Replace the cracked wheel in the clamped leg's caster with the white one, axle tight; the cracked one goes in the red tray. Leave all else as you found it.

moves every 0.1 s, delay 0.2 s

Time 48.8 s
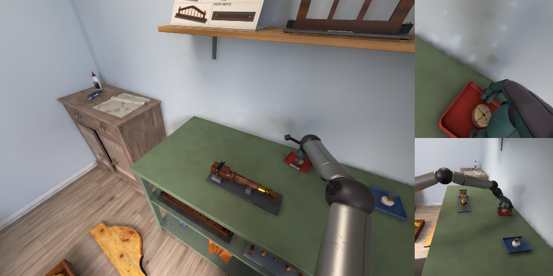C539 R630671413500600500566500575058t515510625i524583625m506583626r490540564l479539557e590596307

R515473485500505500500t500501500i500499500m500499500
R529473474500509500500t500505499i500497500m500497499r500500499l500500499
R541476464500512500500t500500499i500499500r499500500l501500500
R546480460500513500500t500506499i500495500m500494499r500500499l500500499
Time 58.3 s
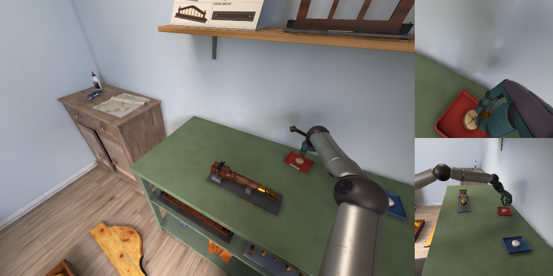C539 R630659413496600503566501575007t514532624i523549624m506561626r490543556l478542551e591591304

R501505498
R500505498
R500505499
R500505499
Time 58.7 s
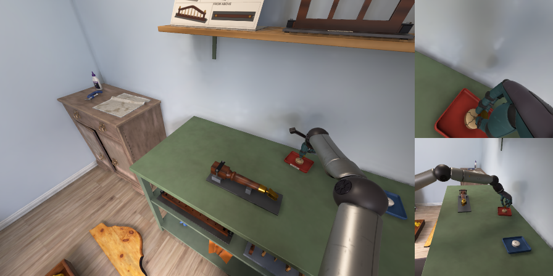C539 R630661413496600503566501575007t514532624i523549624m506560626r490543556l478542551e591592305

R500505499
R500505498
R500505498
Rt501512497
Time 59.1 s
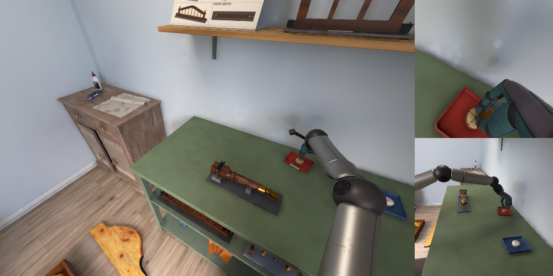C539 R630663413496600503566501575007t514532624i523549624m506560626r490543556l478542551e591592305

hold
Rt501514496i499498499m500488494
R500501499t500516495i499497499m500487494
Ri499496499
